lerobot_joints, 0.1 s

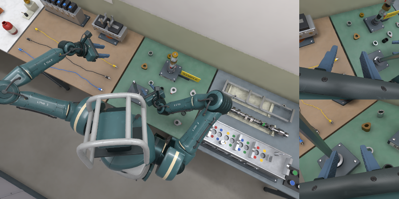R joints 121 10 -138 136 -5 -46 -50, 353 61 125, 46 71 -53, 84 -54 0, 49. L joints 24 134 -26 127 -25 33 -42, 387 334 288, 58 -39 -71, -56 -83 -1, 51. Torso joints 394. Base. Camera 35 -111 1162, 24 12 -96, 45 -89 0
{"right_j1.pos": 120.9, "right_j2.pos": 10.2, "right_j3.pos": -137.5, "right_j4.pos": 136.1, "right_j5.pos": -5.2, "right_j6.pos": -45.9, "right_j7.pos": -50.0, "right_grip.pos": 45, "left_j1.pos": 24.3, "left_j2.pos": 134.0, "left_j3.pos": -25.6, "left_j4.pos": 127.0, "left_j5.pos": -24.8, "left_j6.pos": 33.0, "left_j7.pos": -41.8, "left_grip.pos": 46, "t1.pos": 394.4, "forward.pos": 0.0, "left.pos": 0.0, "turn_left.pos": 0.0}

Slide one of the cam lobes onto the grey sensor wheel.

{"right_j1.pos": 120.4, "right_j2.pos": 8.1, "right_j3.pos": -136.4, "right_j4.pos": 136.8, "right_j5.pos": 1.5, "right_j6.pos": -55.4, "right_j7.pos": -48.7, "right_grip.pos": 47, "left_j1.pos": 24.3, "left_j2.pos": 134.0, "left_j3.pos": -25.6, "left_j4.pos": 127.0, "left_j5.pos": -24.8, "left_j6.pos": 33.0, "left_j7.pos": -41.8, "left_grip.pos": 46, "t1.pos": 394.4, "forward.pos": -0.2, "left.pos": -0.1, "turn_left.pos": 0.0}
